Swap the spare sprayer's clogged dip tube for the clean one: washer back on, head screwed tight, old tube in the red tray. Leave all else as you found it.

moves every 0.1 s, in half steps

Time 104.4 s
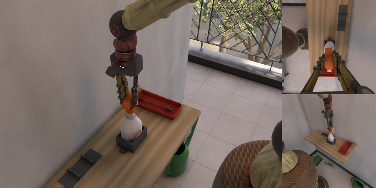C541 R488658426501600499418501557026e562532377

R502498499501618502500
R502498499501618502500
R502498499501618502500
R502498499501620502500
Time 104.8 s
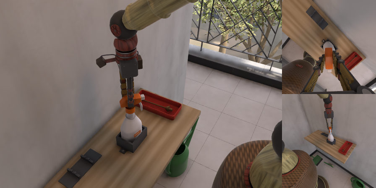C541 R488658426500600499487501599026e562532377

R500498500503612501500
R500496500503572501500
R502496499503530501500
hold
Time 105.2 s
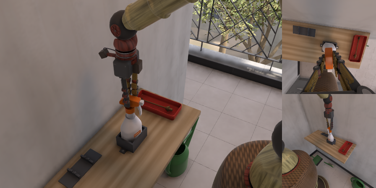C541 R487658426500600499539501592026e562532377

hold
hold
hold
hold
